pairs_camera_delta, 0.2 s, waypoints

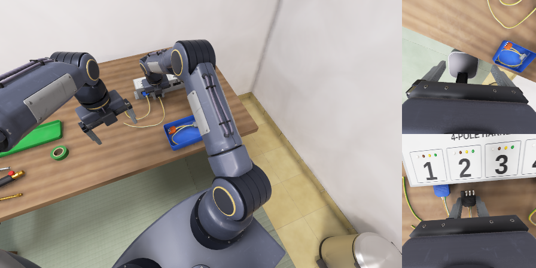R -210 -190 918, -9 36 93, 93 -31 21, 31. L -262 -14 576, 0 54 84, 76 -54 35, 110. Base. Head -40 57. Camera 1530, 0 -54 -84

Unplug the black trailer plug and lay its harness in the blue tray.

R: position x=+10 y=+20 z=-25 rotation rx=-0.5 ry=+0.3 rz=+0.0 grip=-16 | L: position x=+2 y=+1 z=-3 rotation rx=+0.2 ry=+0.0 rz=+0.0 | base forward=-1 left=+0 turn_left=+0.0 | head pan=-0.5 tilt=-0.4
